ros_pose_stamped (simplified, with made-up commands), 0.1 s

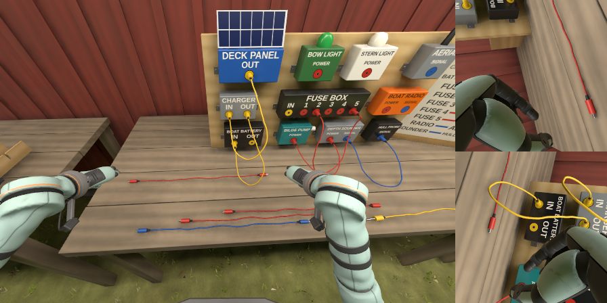R 461 -222 151, 50 -50 -71, 71 71 0, 11, tips 13 23 105, 13 56 105, 6 37 62. L 460 371 151, 50 50 -71, -71 71 0, 11, tips 13 -23 104, 13 -56 105, 5 -36 62. Base. Head 0 36. Camera 151 1 561, 72 0 -70, 0 -100 0
right_pose: {position: {x: 0.4614, y: -0.2221, z: 0.1513}, orientation: {x: 0.354, y: 0.854, z: -0.144, w: 0.354}}
right_gripper: {position: 0.0111}
right_thumb: {thumb_x: 0.0127, thumb_y: 0.0229, thumb_z: 0.1048}
right_index: {index_x: 0.0127, index_y: 0.0564, index_z: 0.1054}
right_middle: {middle_x: 0.0055, middle_y: 0.0367, middle_z: 0.0618}
left_pose: {position: {x: 0.4604, y: 0.3712, z: 0.1512}, orientation: {x: -0.354, y: 0.854, z: 0.144, w: 0.354}}
left_gripper: {position: 0.0109}
left_thumb: {thumb_x: 0.0128, thumb_y: -0.0227, thumb_z: 0.1043}
left_index: {index_x: 0.0130, index_y: -0.0560, index_z: 0.1051}
left_middle: {middle_x: 0.0053, middle_y: -0.0362, middle_z: 0.0620}
base: {forward: 0.0000, left: 0.0000, turn_left: 0.000}
head: {pan: -0.002, tilt: 0.631}

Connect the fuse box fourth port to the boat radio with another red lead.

right_pose: {position: {x: 0.4661, y: -0.2192, z: 0.1475}, orientation: {x: 0.367, y: 0.848, z: -0.150, w: 0.351}}
right_gripper: {position: 0.0115}
right_thumb: {thumb_x: 0.0127, thumb_y: 0.0219, thumb_z: 0.1048}
right_index: {index_x: 0.0131, index_y: 0.0570, index_z: 0.1050}
right_middle: {middle_x: 0.0055, middle_y: 0.0369, middle_z: 0.0615}
left_pose: {position: {x: 0.4636, y: 0.3711, z: 0.1470}, orientation: {x: -0.367, y: 0.848, z: 0.149, w: 0.351}}
left_gripper: {position: 0.0123}
left_thumb: {thumb_x: 0.0128, thumb_y: -0.0217, thumb_z: 0.1043}
left_index: {index_x: 0.0131, index_y: -0.0570, index_z: 0.1050}
left_middle: {middle_x: 0.0053, middle_y: -0.0363, middle_z: 0.0622}
base: {forward: 0.0000, left: -0.0001, turn_left: 0.000}
head: {pan: -0.005, tilt: 0.628}
